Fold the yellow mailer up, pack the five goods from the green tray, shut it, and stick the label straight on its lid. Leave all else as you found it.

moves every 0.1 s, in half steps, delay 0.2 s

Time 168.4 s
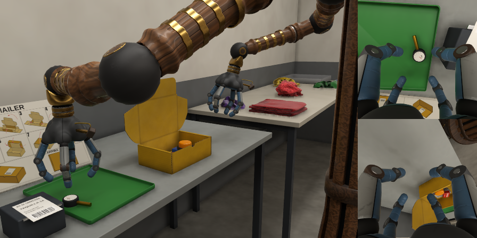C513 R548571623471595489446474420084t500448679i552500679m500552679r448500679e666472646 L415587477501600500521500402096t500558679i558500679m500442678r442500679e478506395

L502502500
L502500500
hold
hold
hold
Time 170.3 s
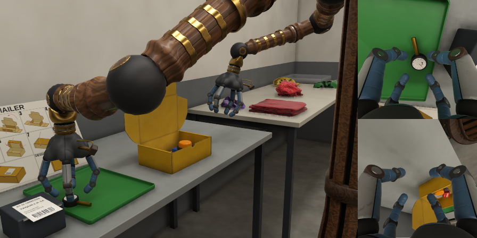C513 R548570623471595489446474420084t500448679i552500679m500552679r448500679e666472646 L415601478500600500525500403070t500545679i544500678m500455678r455500679e480512398

L502506498t500493499i491500498m500508498r509500498
Lt500499500i499500500m500501500r501500500
Lt500502501i504500502m500497502r496500502
Lr493500502
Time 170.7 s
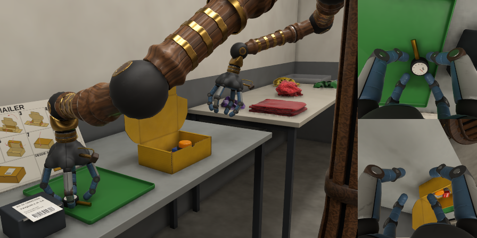C513 R548570623471595489446474420084t500448679i552500679m500552679r448500679e666472646 L415605478500600500525500403060t500540678i539500677m500460677r461500677e481513400

Lt500499501i500500501m500500501r500500501
Lt500496500i495500500m500504500r505500500
Lt500495500m500505500r505500500
Lt500495500i495500500m500504500r505500500
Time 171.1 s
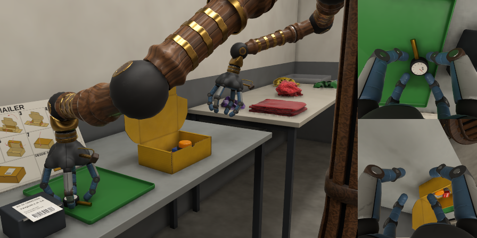C513 R548571623471595489446474420084t500448679i552500679m500552679r448500679e666472646 L415605478500600500525500403063t500541679i541500679m500458679r458500679e481514399

Lt500495500i495500500m500505500r505500500
Lt500495500i495500500m500505500r505500500
Lt500495500i495500500m500505500r501500500
Lt500501500i495500500m500505500r499500500
